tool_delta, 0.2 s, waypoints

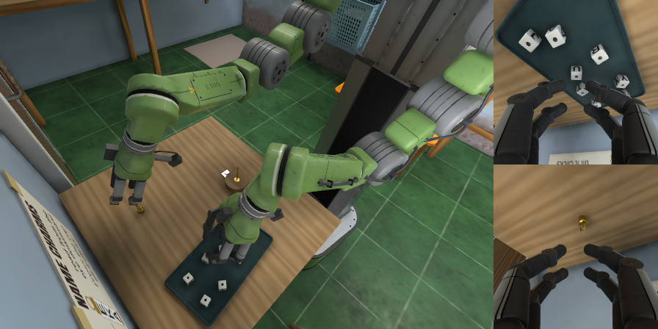R -231 490 306, -41 91 -12, 28 0 -96, 22, tips 18 -19 147, 18 19 147, -18 19 147, -18 -19 147. L -16 520 204, -40 91 -11, 26 0 -97, 24, tips 18 20 146, 18 -20 147, -18 -20 147, -18 20 147. Base. Camera 571, 7 77 63, 100 -9 0

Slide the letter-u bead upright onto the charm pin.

R500500500500500500501i500500500m500500500r500500500 L506500512500500500501t500500500i500500499m500500499r500500499 B500500500
